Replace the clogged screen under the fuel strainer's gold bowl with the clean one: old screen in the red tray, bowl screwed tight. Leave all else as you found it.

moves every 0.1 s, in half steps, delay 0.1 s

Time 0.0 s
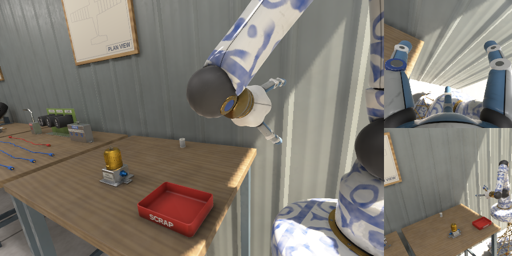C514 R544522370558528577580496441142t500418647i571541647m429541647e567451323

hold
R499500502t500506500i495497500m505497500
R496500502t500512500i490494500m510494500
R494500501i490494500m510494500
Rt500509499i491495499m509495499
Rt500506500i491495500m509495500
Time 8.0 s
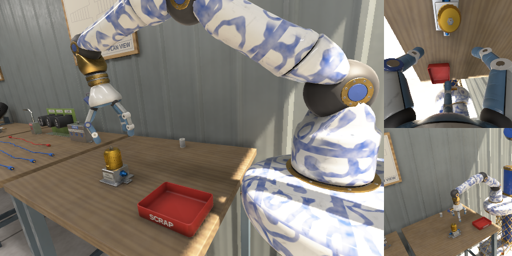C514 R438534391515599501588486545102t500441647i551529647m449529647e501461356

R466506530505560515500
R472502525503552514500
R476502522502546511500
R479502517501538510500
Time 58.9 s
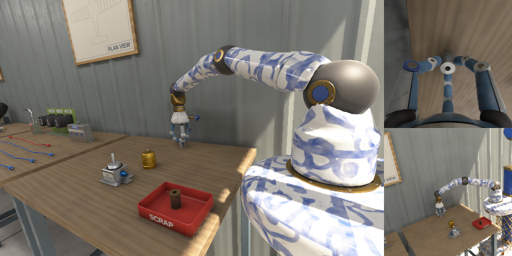C514 R481570475500600500428500430028t500477647i518511647m481511647e531487415

Rt500500499i499499500m503499500
Rt500504498i494496497m506497497
Rt500508496i489493494m511494494
Rt500512495i485491491m514492491
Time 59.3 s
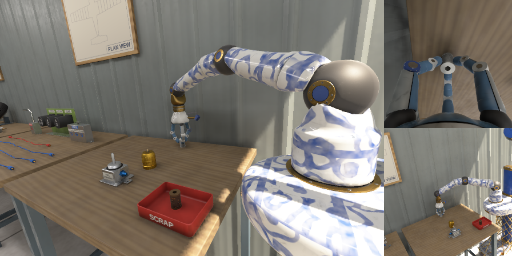C514 R481570475500600500428500430025t500478646i517510647m483510647e531487415

Rm513492493
R500496500t500508497i490495495m508495496
R500484500
R500468500
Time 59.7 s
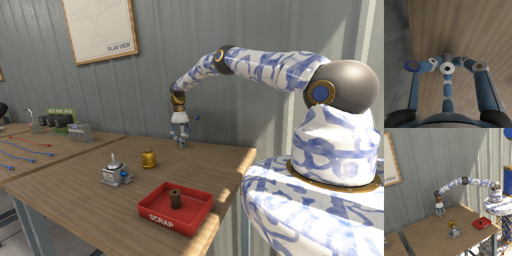C514 R481570475500600500428500430023t500479646i516510646m484509646e531487415

R498440499i491494496
R497416498
R492410487500496500500
R484418477500492500500
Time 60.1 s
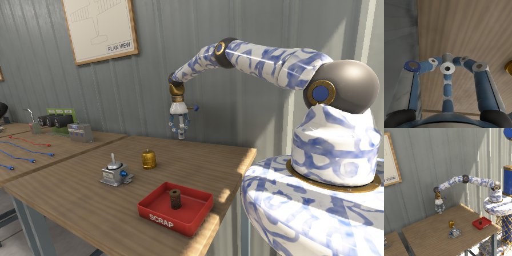C514 R481556474500600501428500430024t500479646i516510647m484509646e532481413

R472436463498486499500
R459454449498480499500
R448472433500474500500i491493495m509496496
R441484421499472502500
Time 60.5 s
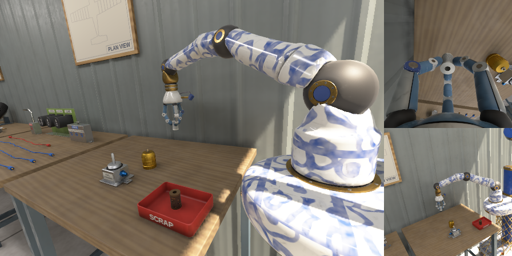C514 R474544466500600500437500422024t500479646i516510647m484509646e530474409

R438490416499470502500
R434492414498468499500
R434494411500466500500
R432494410500468500500
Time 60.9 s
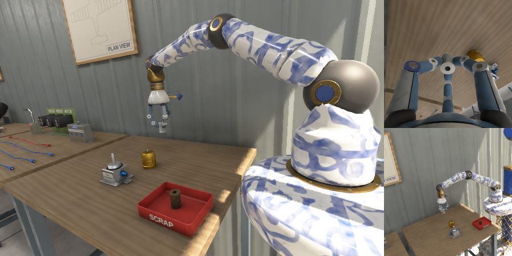C514 R461542448500600500456500410024t500479646i517509647m484509646e526468402

R434492411499468502500
R435494413497468501500
R434492411499466502500e467504474
R434492411500468500500e465510473
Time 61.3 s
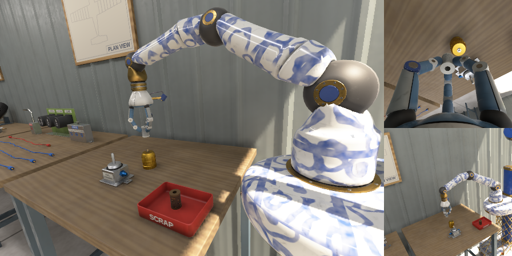C514 R447541430500600500478500402024t500479646i517509647m484509646e519466395

R434494411500468500500
R435496413500468500500
R438496419499470502500
R449500428499474502500
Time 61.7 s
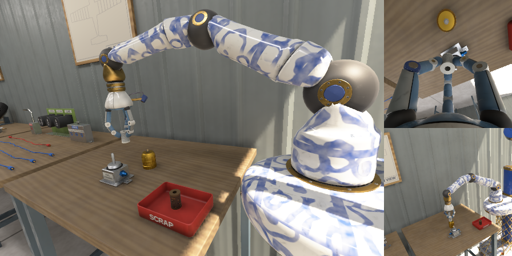C514 R433540411500600500501500400024t500479646i517509647m484509646e511469389

R463508450499482502500m508494496
R479516470500488500500
R490516489
R497512498
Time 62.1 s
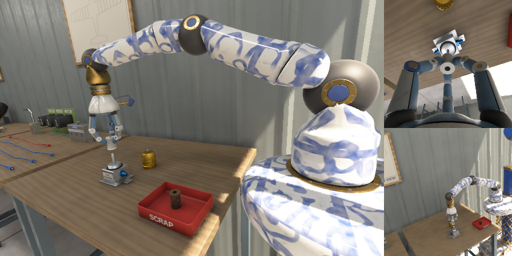C514 R426542402500600500514500401024t500479646i517509647m484509646e505473384

R500506500
hold
hold
R501504498
R501510498
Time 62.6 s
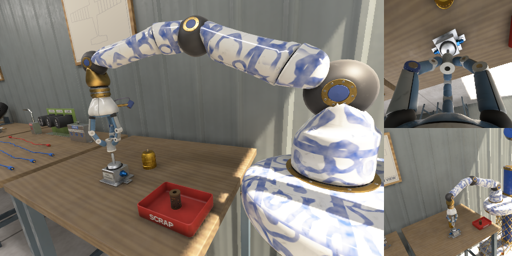C514 R426543402500600500514500401024t500479646i517509647m484509646e504473384

R503512499
R503512499
R501514498
R500518500
